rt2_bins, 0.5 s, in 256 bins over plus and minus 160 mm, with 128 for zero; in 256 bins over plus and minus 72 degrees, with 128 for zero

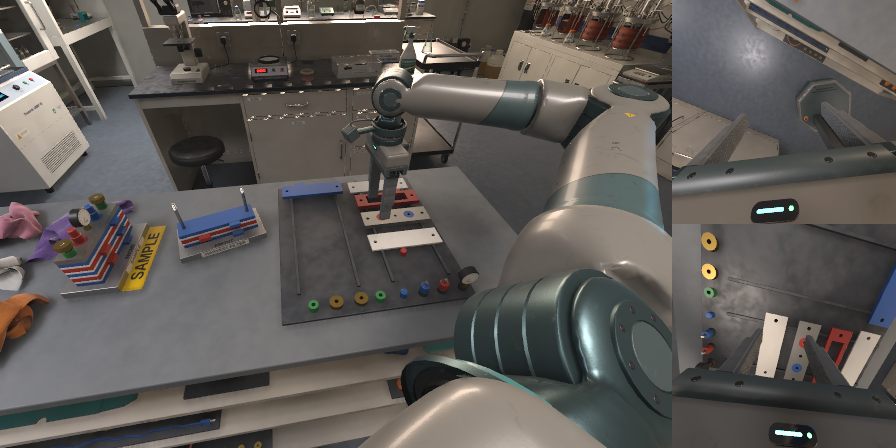R 450 -517 132, 0 0 -100, 87 -50 0, 73. L 385 377 381, -1 -1 -100, 0 -100 1, 128. Base. Head -43 42. Camera 114 -58 577, 54 -51 -68, -69 -73 0

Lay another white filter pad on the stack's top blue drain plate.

0 89 91 88 128 128 123 109 128 128 128 128 128 128 0 128 128 128 128 128
